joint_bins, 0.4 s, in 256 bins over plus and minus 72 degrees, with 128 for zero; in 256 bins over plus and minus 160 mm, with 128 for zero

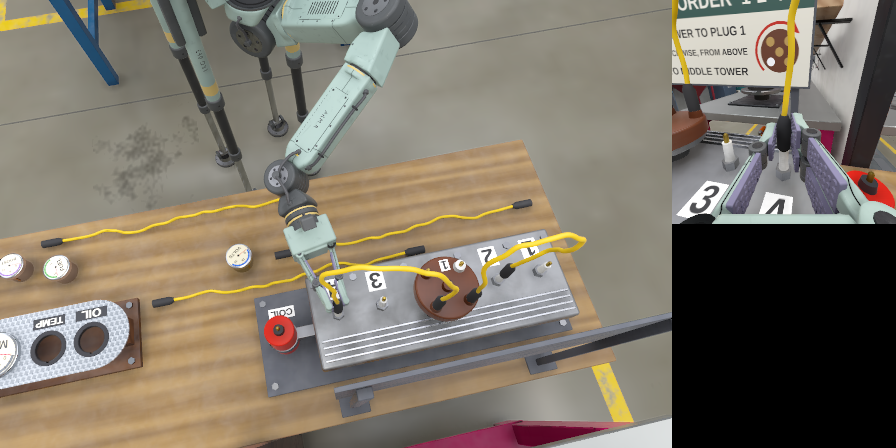R joints -32 119 104 115 166 63 -114, 871 -231 214, 97 -22 -5, -22 -98 0, 17. Torso joints 568. Base. Camera 1036 -333 1022, -32 21 -92, 57 82 -1

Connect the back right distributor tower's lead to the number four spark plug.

130 135 135 128 128 126 119 0 128 128 128 128
